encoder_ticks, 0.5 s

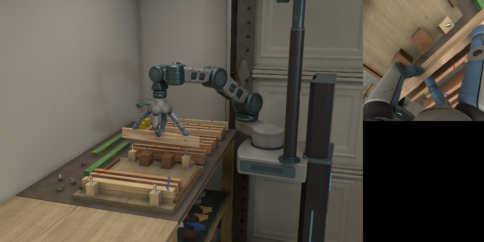R joints 40 -100 48 41 69 88 77, 484 257 157, 3 0 -100, 8 -100 1, 8, tips 0 -12 156, 119 0 142, 0 15 157, -119 0 143. Torso joints 584. Base. Camera -253 1741 679, 38 -88 -27, -92 -39 -1
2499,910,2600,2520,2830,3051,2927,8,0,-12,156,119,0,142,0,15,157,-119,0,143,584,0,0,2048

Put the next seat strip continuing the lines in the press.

2144,1177,2609,2509,2773,3041,3067,0,0,11,140,113,0,147,0,-23,128,-112,0,148,584,0,0,2048
